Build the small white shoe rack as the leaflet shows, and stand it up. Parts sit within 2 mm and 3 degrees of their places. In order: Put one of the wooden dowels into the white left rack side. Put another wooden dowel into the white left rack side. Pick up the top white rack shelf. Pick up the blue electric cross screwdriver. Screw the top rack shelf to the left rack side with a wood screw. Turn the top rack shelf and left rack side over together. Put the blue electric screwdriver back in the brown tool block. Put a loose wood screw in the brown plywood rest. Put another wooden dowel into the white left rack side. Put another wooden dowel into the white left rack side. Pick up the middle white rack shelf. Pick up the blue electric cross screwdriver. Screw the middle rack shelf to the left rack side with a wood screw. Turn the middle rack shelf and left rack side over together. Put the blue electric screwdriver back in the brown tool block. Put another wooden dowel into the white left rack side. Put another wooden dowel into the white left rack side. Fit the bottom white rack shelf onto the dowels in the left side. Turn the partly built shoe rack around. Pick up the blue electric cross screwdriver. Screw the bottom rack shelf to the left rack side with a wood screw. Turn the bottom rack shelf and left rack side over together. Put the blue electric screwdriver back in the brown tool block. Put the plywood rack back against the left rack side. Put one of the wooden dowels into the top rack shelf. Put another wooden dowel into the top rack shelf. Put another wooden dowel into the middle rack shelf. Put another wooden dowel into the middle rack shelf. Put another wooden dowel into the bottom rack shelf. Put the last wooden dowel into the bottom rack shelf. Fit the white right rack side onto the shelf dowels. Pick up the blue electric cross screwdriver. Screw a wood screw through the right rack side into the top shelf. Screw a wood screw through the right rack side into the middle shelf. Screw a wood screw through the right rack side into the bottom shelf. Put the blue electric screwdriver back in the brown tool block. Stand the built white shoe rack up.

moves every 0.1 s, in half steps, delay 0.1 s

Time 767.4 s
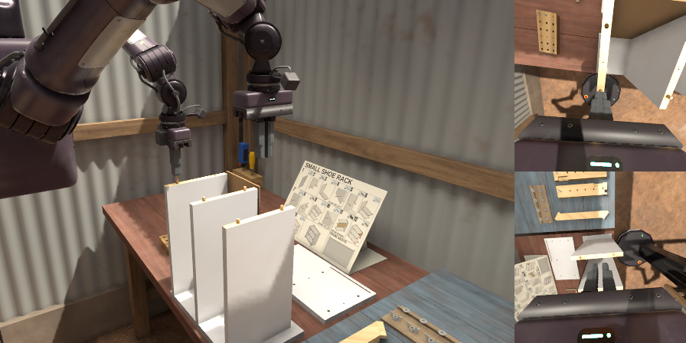C518 R502557438501600500419501441007e472478370 L445586499501600500559500419000e390482538

L496518501
L496522501
L496526501
L496536501
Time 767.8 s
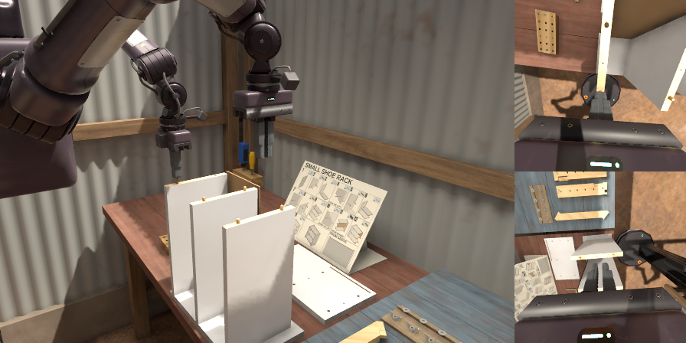C518 R502557438501600500419501441007e472478370 L445588498501600500559500419000e391483538

L496540501
L496536503
hold
hold
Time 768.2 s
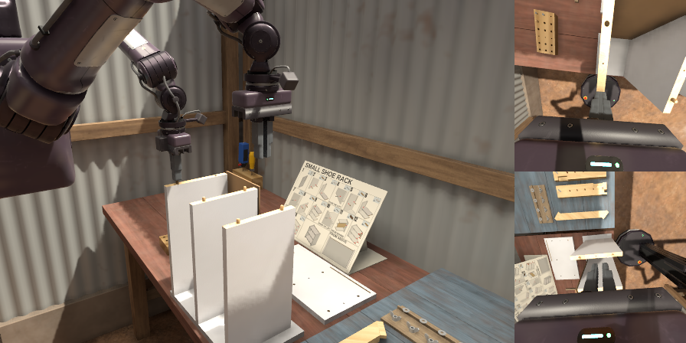C518 R502557438501600500419501441007e472478371 L445590498502600501559499419000e392484538

L496502503e499496496
L497476505500500502520e487482494
L496452513500506500500e471474498
L489442526500512498500
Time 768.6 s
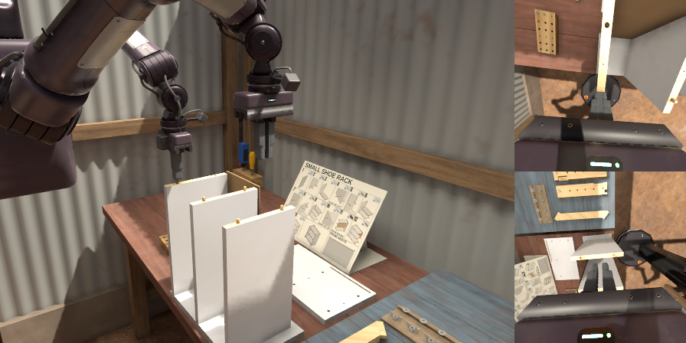C518 R503557439501600500419500441007e472478371 L445588499501600501559500419000e391483537

L486458558500524498500
L487480595500536500500
L490500620500542500500e457524542
L491516628500546500500e463548554
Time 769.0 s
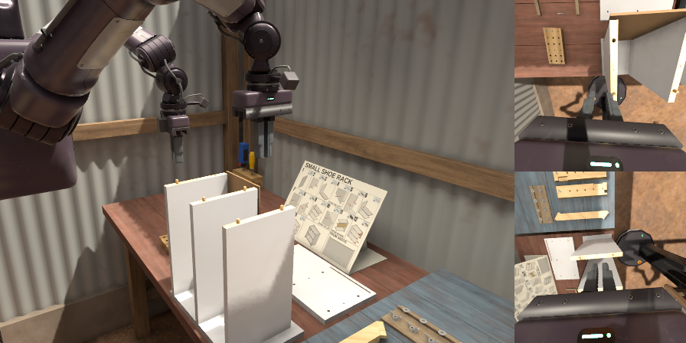C518 R502556438501600500419501441007e471478370 L444580511501600500544500410020e380479541

L491538622502548502500e473560550
L489558613502548502500e484566543
L489576596502546500500e491574540
L489590584502546500500e501578534
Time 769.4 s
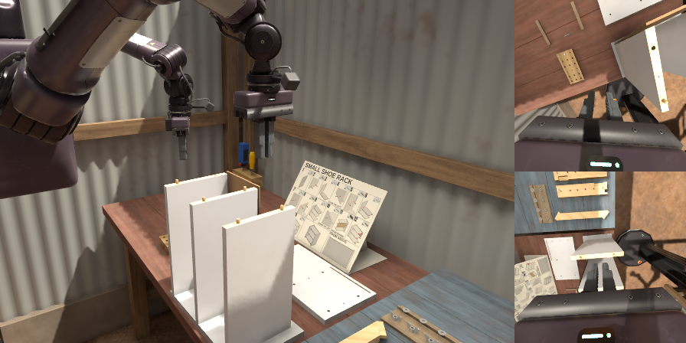C518 R502557439501600500419501441007e472478370 L442590541501600500506500400020e372495554

L491600578502548500500e508576525
L493602578502548500500e511576519
L494602575502546500500e516574512
L494602575500546500500e523566505
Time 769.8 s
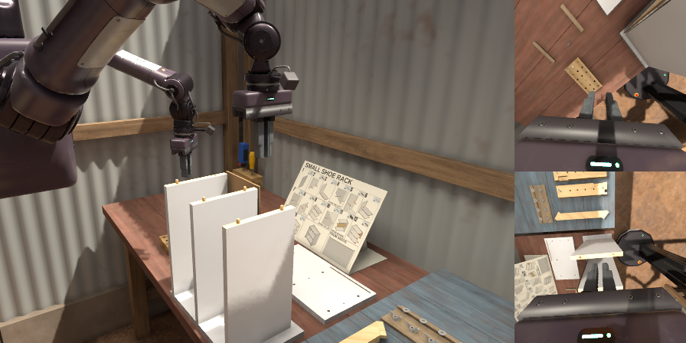C518 R502557439501600500419501441007e472478370 L440612559500600500471500404020e373511559

L494602575500548498500e524572501
L496600575502548498500e528578498
L496600571502546498500
L495598567502546498500
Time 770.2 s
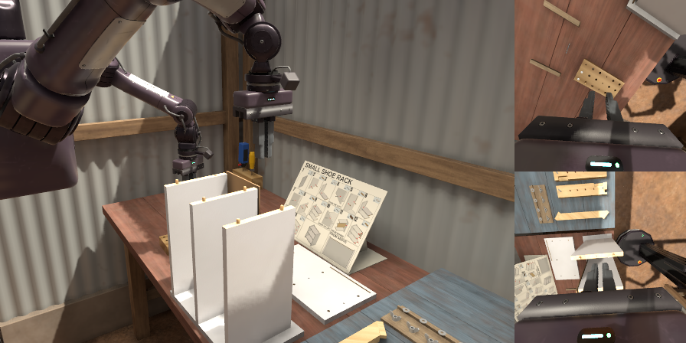C518 R502557439501600500419501441007e471479370 L439632574500600500443499418020e377523559

L497592555502542498500
L502582540502536498500
L503566522500528500500
L503552506500520500500
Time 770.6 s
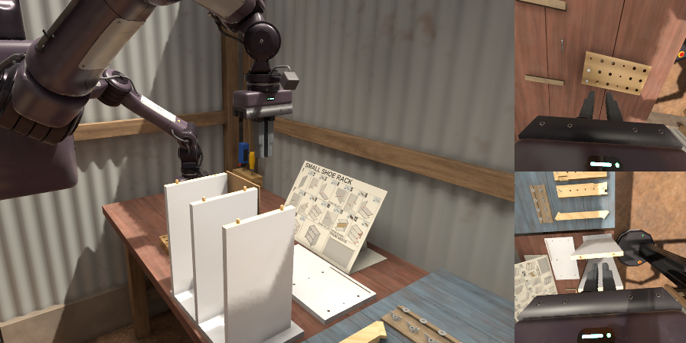C518 R502557439501600500419501441007e471479370 L438652587500600500421500439020e386536554

L502542498502512498500
L499534496
L499528496
L500522498
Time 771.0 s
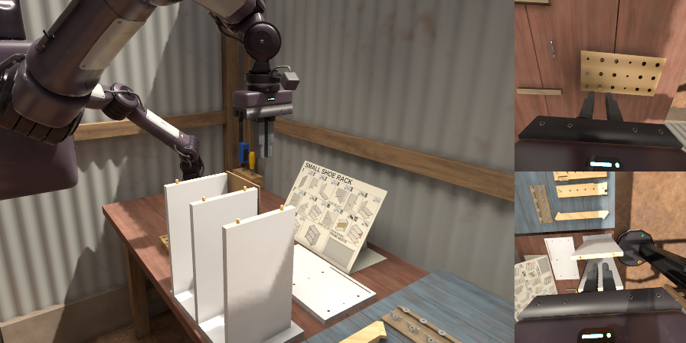C518 R502557439501600500419501441007e471479370 L438663588500600500415500448020e392547548

L500512498
L498504498
hold
hold
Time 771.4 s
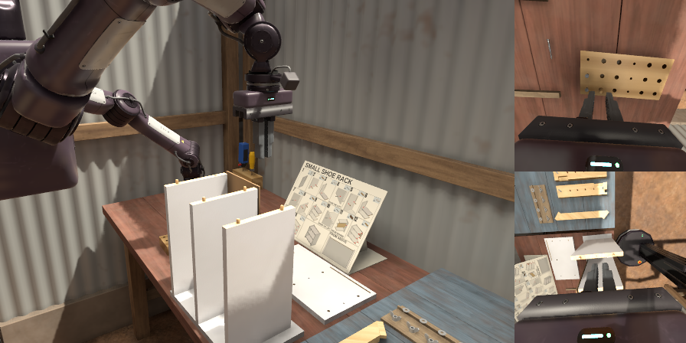C518 R502557439501600500419501441007e471479370 L439666589500600500415500447020e393549546

hold
L497496496
L497498496
L497510494
L499522492
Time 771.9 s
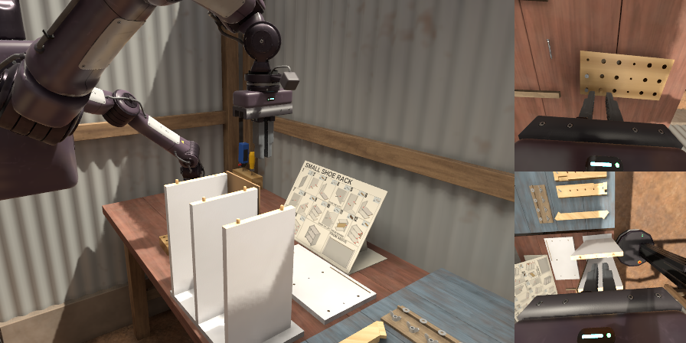C518 R502557439501600500419501441007e471479370 L439666589500600500415500447020e393549546

L497524494e519546459
L497520496e517544459
hold
hold
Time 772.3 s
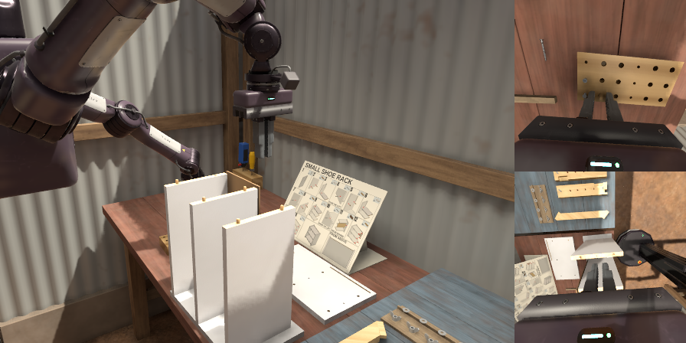C518 R502557439501600500419501441007e472478370 L439672588500600500415500447020e395556540

L495496497
L494498497500500500480
L495496497
hold
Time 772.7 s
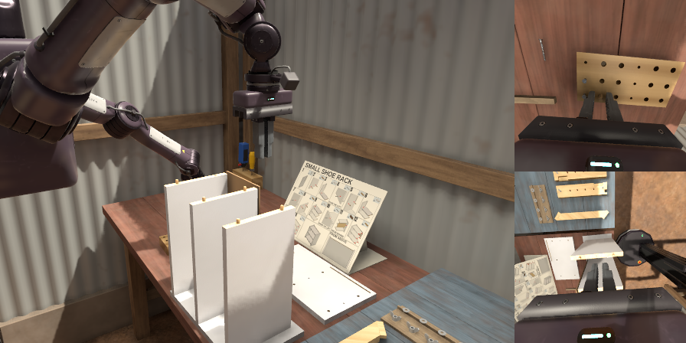C518 R502557439501600500419501441007e472478370 L439672588500600500415500447020e396557540

hold
hold
hold
hold
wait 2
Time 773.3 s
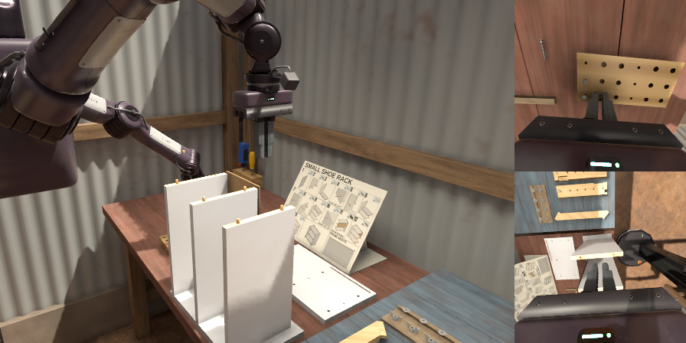C518 R502557439501600500419501441007e472478370 L439672588500600500415500447006e396557540

hold
L493494495
L493494493
hold
hold
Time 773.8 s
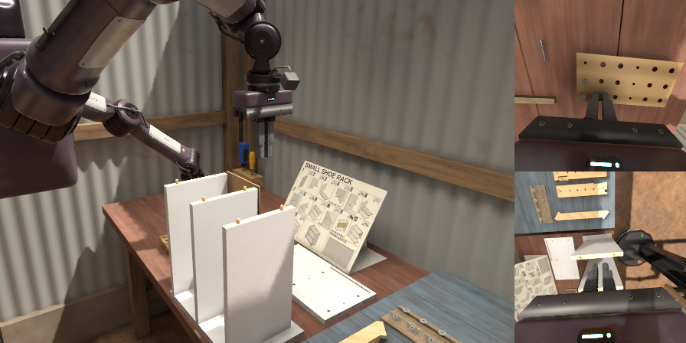C518 R502557439501600500419501441007e472478370 L439672588500600500415500447006e395556541

L493494495
L493474495
L495450497
L498434498500494500500
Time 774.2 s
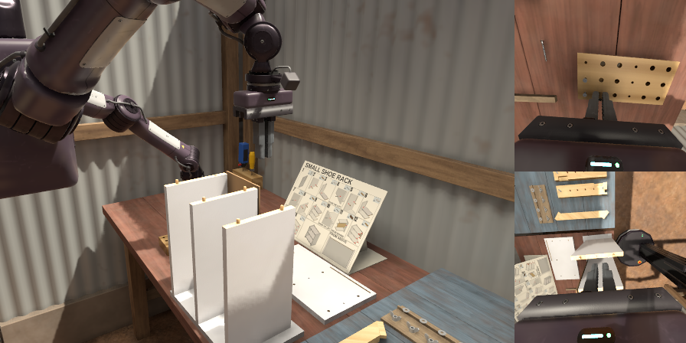C518 R502557439501600500419501441007e472478370 L439668587500600500415500447006e394553544

L495424497498488500500
L495402497498480500500
L497380496500474500500
L498368498500470500500
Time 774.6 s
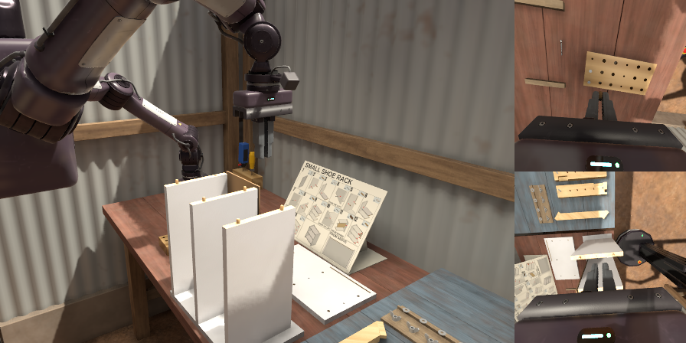C518 R502557439501600500419501441007e472478370 L438646587501600500423501436006e384532556

L496364499498468500500
L498364498498468502500
L498364498500468502500
L498362498500466502500
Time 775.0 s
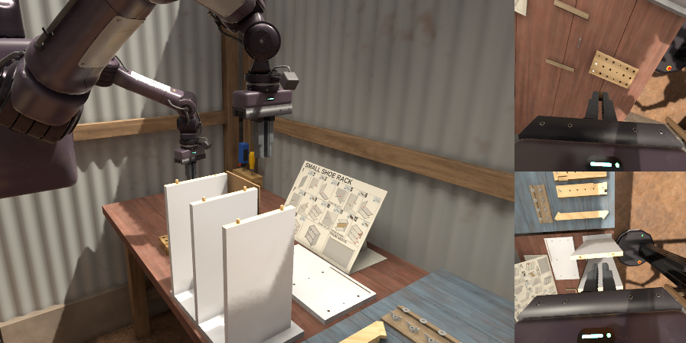C518 R502557439501600500419501441007e472478370 L438620587501600500438501422006e376520559

L498362498498466500500
L499364496498468500500e498440488
L497364496498468502500e509426479
L499362496500468502500e516418470
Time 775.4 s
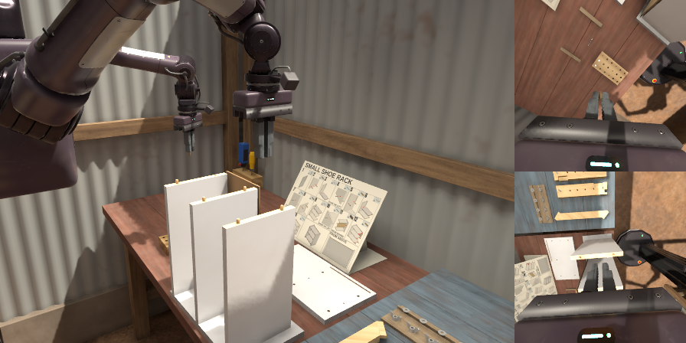C518 R502557439501600500419501441007e472478370 L438590587501600500459500409006e371507558

L501362496500468500500e521418463
L502366488500468500500e526414452
L510374472500468500500e531416443
L523402436500468502500e529430444
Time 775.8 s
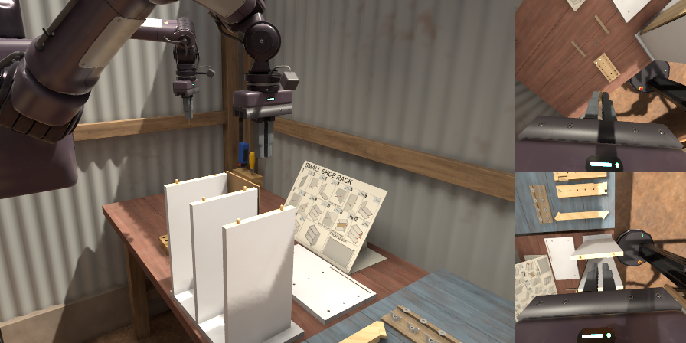C518 R502557439501600500419501441007e472478370 L439561586501600500482500402006e372488551

L539434404500468502500e525446448
L547470385500468500500e523464461
L551494376500470500500e524480470
L551504374500470500500e533488473
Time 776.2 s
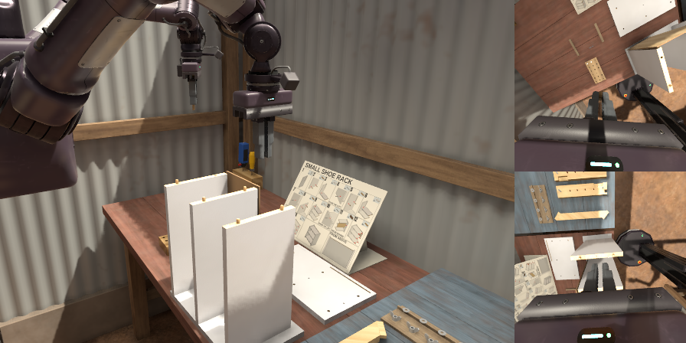C518 R502557438501600500419501441007e472478370 L450549561500600501509501400006e377474539

L551506376498468498500e538488468
L549506376498468498500
L550508378500470498500e552500467
L549528384500470500500e556508468
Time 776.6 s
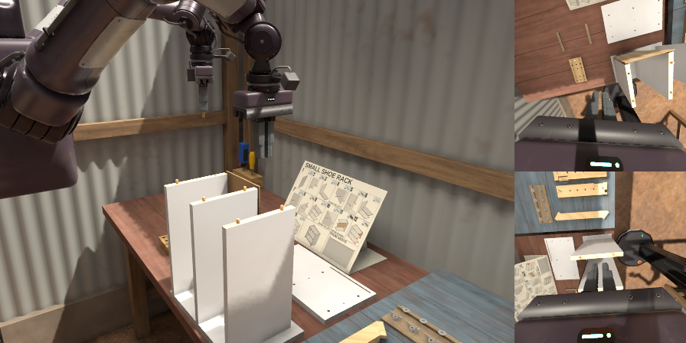C518 R502557439501600500419501441007e472478370 L462551534500600501532501405006e385472532

L542552395498470500500e559522478
L530576425498472498500
L516590457500474498500
L504584483500478498500
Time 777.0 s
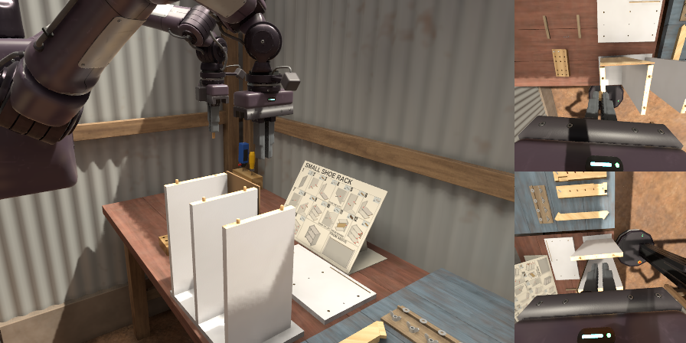C518 R502557438501600500419501441007e472478370 L469566516499600501552501414006e396479530

L495570497500484498500
L494550503500490498500
L496538501
L498530498
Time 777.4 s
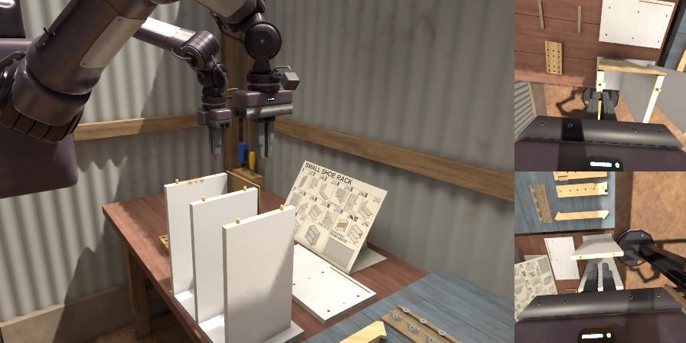C518 R502557439501600500419501441007e472478370 L469579516500600500559500419006e399486534

L498524498
L496512501
hold
hold
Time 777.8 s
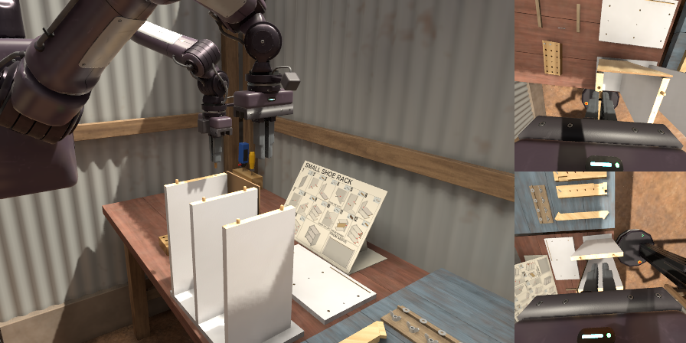C518 R502557438501600500419501441007e472478370 L469582516500600500558500419006e400488534

hold
hold
hold
L498500502
L499502504
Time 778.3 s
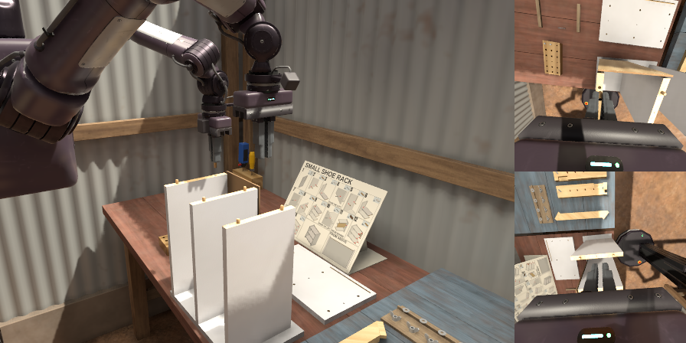C518 R502557438501600500419501441007e472478370 L469582516500600500558500419006e400488534

hold
L496500503
hold
hold
hold
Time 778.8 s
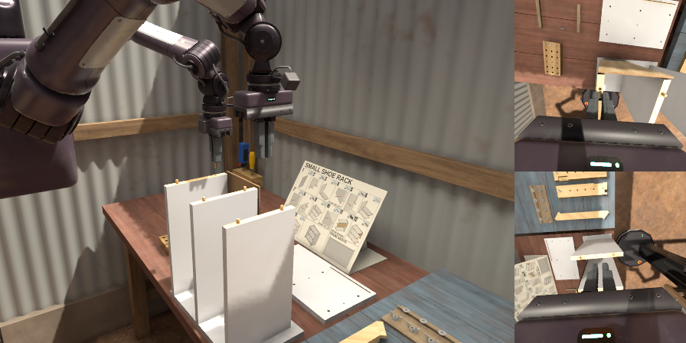C518 R502557438501600500419501441007e472478370 L470582516500600500558500419006e400488534

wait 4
L496510499
L494520499
L494522499
L496518501
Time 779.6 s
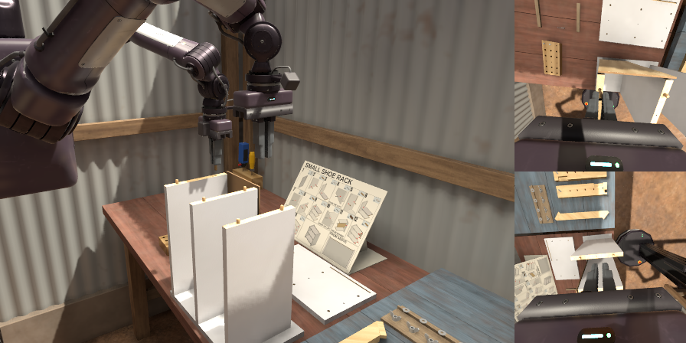C518 R502557438501600500419501441007e472478370 L469585516500600501558500419006e400490535

L496518501
L496516501
hold
hold
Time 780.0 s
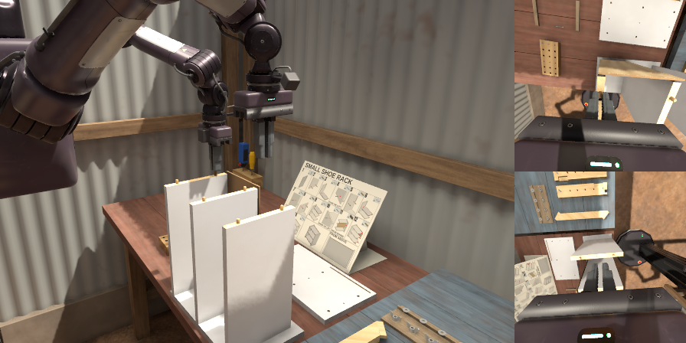C518 R502557438501600500419501441007e472478370 L469589516500600500559500419006e401491536

hold
L498510500
L498518500
L498524500
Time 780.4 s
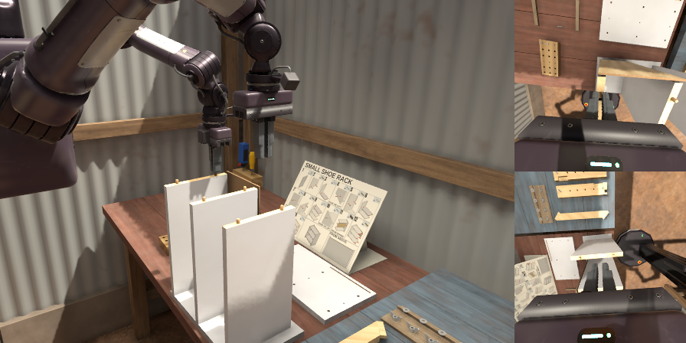C518 R502557438501600500419501441007e472478370 L469590516500600501559500419006e401492536

L498528500
L496524501
hold
L496516501
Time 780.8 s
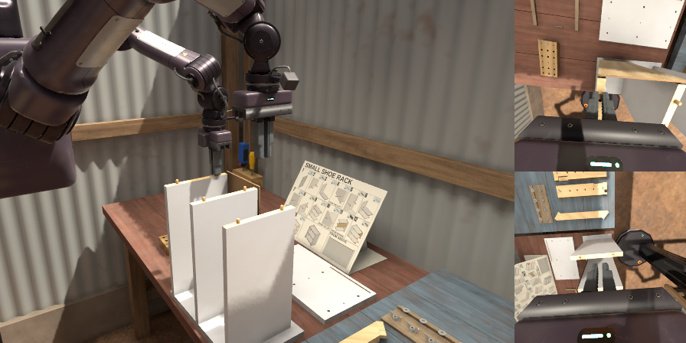C518 R502557438501600500419501441007e472478370 L469592516501600501559500419006e402493536

hold
hold
L496502501
L496496499500500500510
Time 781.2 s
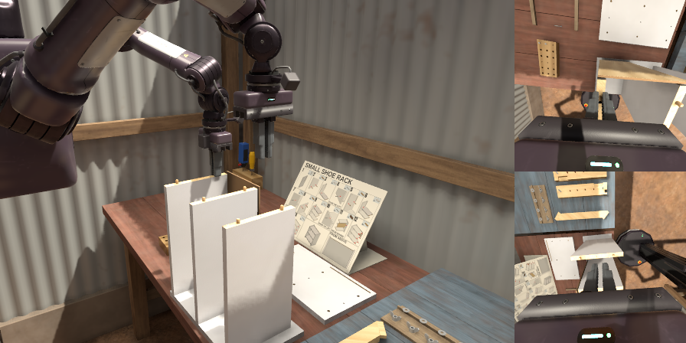C518 R502557438501600500419501441007e472478370 L469593516500600500559500419006e402494536

L496494499
hold
hold
L496494501
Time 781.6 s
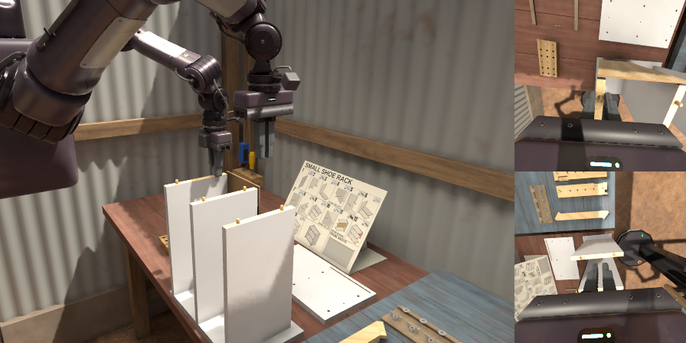C518 R502557438501600500419501441007e472478370 L469592516500600500558500419016e402493536

L496476501
L498460502
L496470501
hold
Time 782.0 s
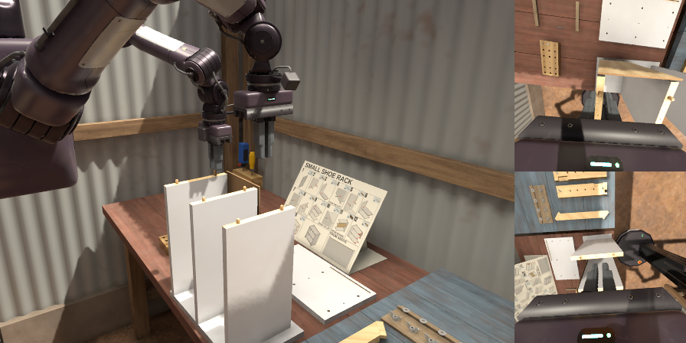C518 R502557438501600500419501441007e472478370 L469587516500600500558500419016e401491536

hold
L498500502500500500484
hold
hold
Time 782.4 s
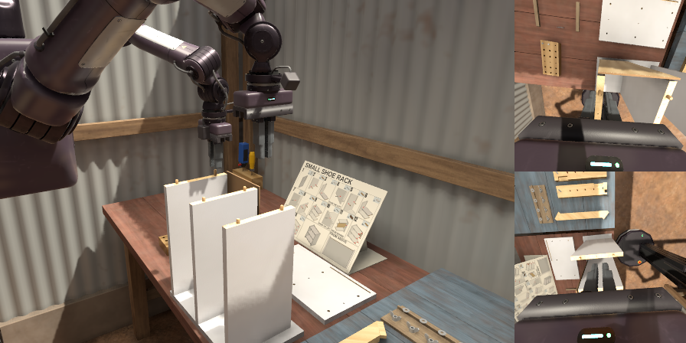C518 R502557438501600500419501441007e472478370 L469587516500600500558500419016e400490535

hold
hold
hold
L496500501
L496508501
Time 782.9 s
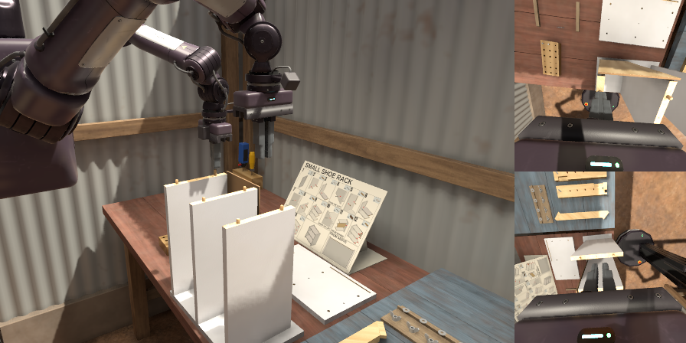C518 R502557438501600500419501441007e472478370 L469587516500600500558500419000e401490535

L496518501
L496522501
L496524501
L494536501
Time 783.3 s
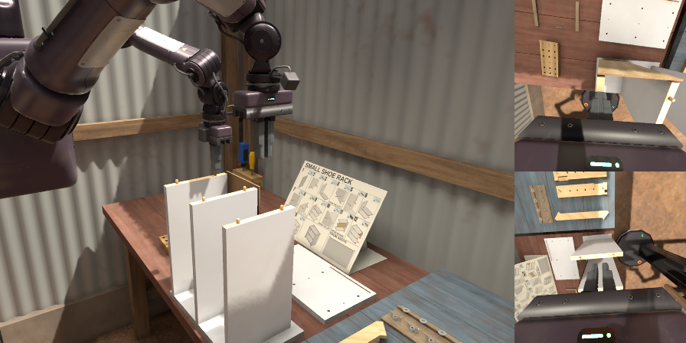C518 R502557438501600500419501441007e472478370 L470588516501600501559500419000e401492536

L494542501
L492540501
L492534501
hold
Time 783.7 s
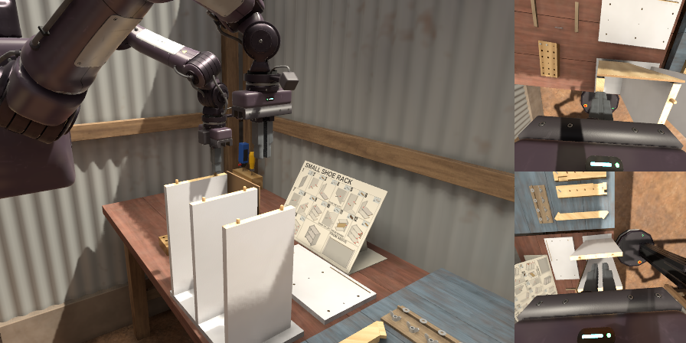C518 R502557438501600500419501441007e472478370 L470590516501600500559500419000e402493536

hold
hold
L493528505
L494510503
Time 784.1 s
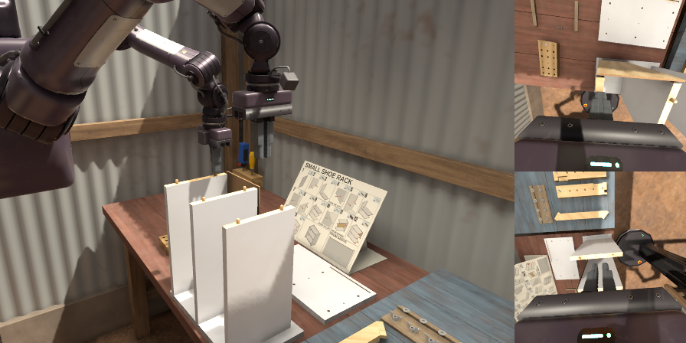C518 R502557438501600500419501441007e472478371 L469590516501600500559500419000e402493536

L494486501
L496464503
L494450499
L492464497
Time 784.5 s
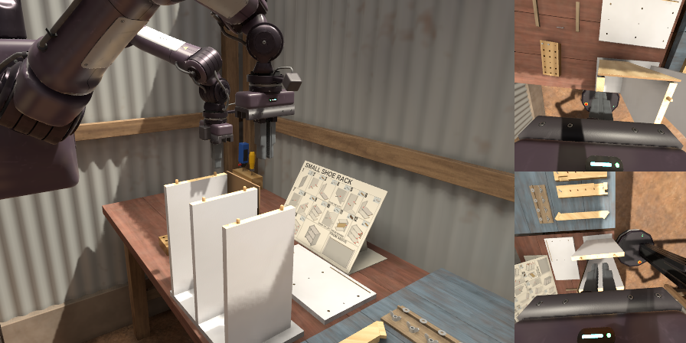C518 R503557439501600500419500441007e472478370 L470584517500600500559500419000e400490536

L494484497
hold
hold
L498502502
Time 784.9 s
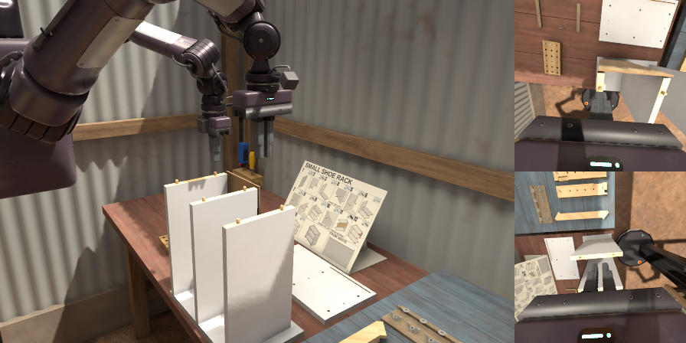C518 R502557438501600500419501441007e472478370 L469582516500600500558500419000e400489535

hold
hold
L494500501
hold
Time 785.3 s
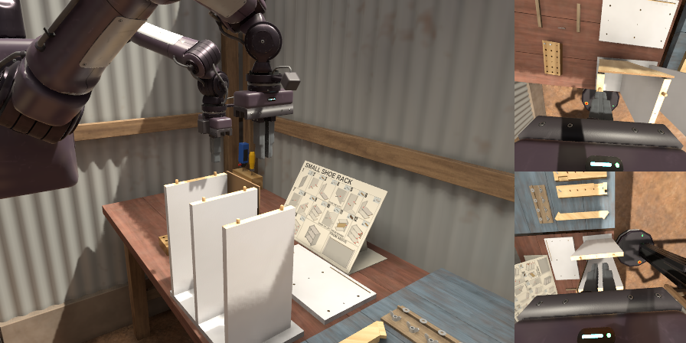C518 R502557438501600500419501441007e472478370 L469583516500600500558500419000e399489535

L496500501
hold
hold
B502501500
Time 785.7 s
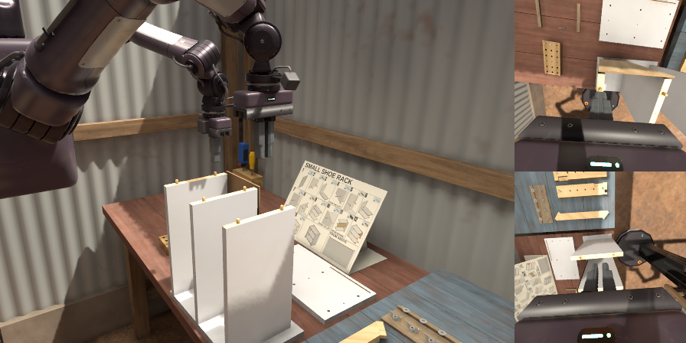C518 R502557438501600500419501441007e472478370 L469583516500600500558500419000e399489535

B507502500
B514504500
B522506501
B530507501
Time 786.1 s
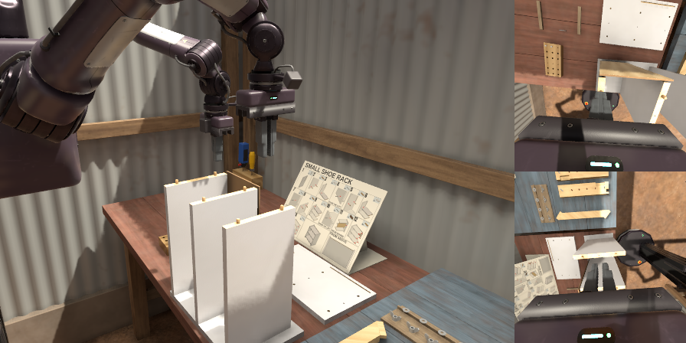C518 R505556442501600500419501441007e476478375 L472582520500600501559500419000e403489540

B536509500
B539510500
B542511500
B544512501
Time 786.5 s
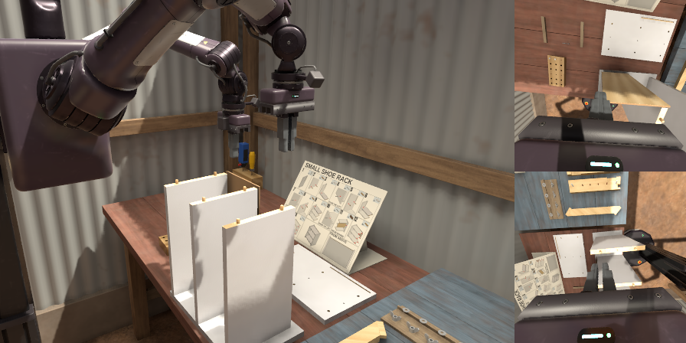C518 R516557455501600500419500441007e484478385 L483583533500600500559500419000e412489549

B544512501
B543511500
B541510500
B537510501
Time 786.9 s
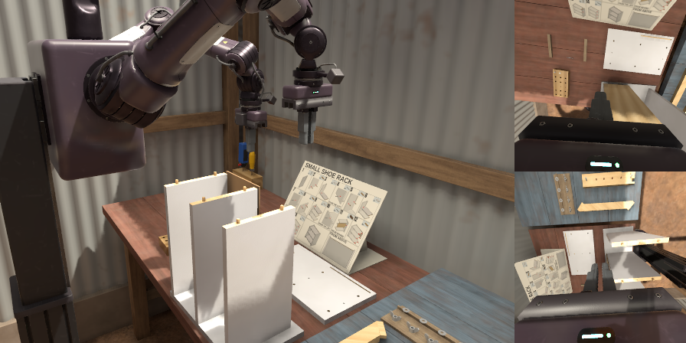C518 R529557470501600500419501441007e497478399 L495583548500600500559500419000e424489565

B532509501
B526507500
B520505500
B512503500
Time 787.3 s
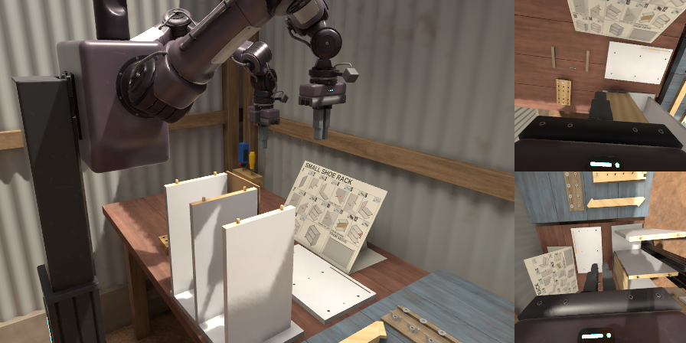C518 R538557482501600500419501441007e508478412 L505583559500600500559500419000e435489578

hold
hold
R495502497500502500540 L495502495500500498540 B500500500
R500524498502514500540 L497534490497498496540
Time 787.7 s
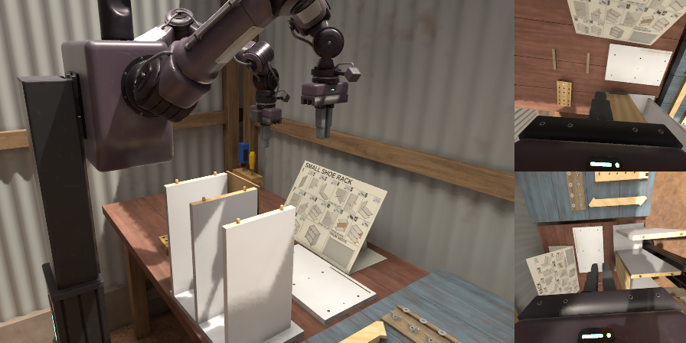C518 R539557481501600500419501441007e509478413 L505583559501600500559500419000e435489579

R504552501504526501540 L498570488495496493540
R506578499506538503540 L498588484495496493540
R505594495506546503540 L495588480493496493540
R503602492507550505538e532566483 L493584477493494493540
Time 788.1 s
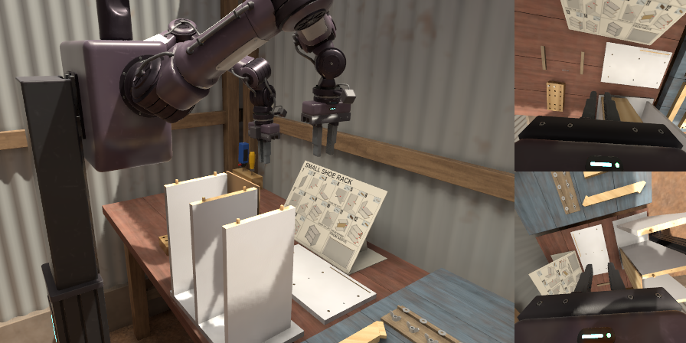C518 R540570482500600503408501461035e512484411 L505598556505600497561495421021e437496582

R503602490509550505500e532578483 L490582475493494493537
R503604490509552507500e528586482 L491584477493494493500
R503604492507552507500e525588489 L493586479493494493500
R505604493505550507500e519578493 L493586481493494493500
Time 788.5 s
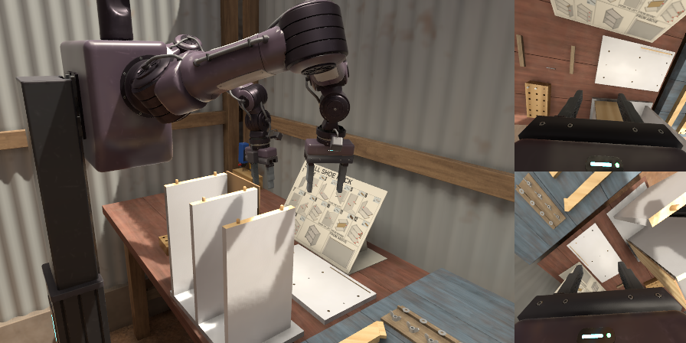C518 R542596479496599510400496504066e520506405 L504619551510599491564487425065e439511586

R507604493505550509500e511566494 L493584479493496493500
R505606493507552509500e508558499 L493584479493496495500e513558494
R503604494505552509500 L493584479493494495500
R503602492506550511500 L495582478493494493500
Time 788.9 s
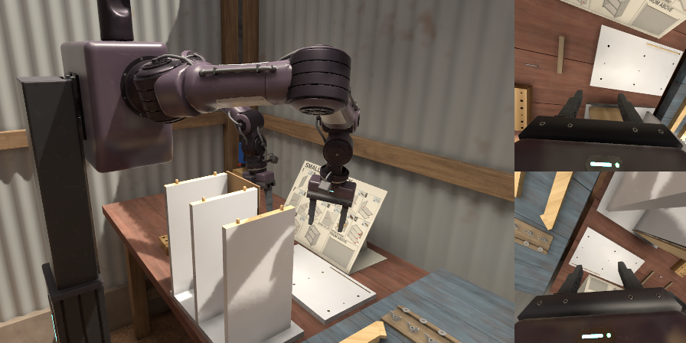C518 R544617478494599515408489537066e521516404 L504636546514598487566481427065e441521585

R503604492506550511500 L493586479493494493500
R505604493506550511500 L493584479493494493500
R505602495504548514500 L493580479493494495500e492578489
R503594495504544514500 L494568483493496495500e483576492
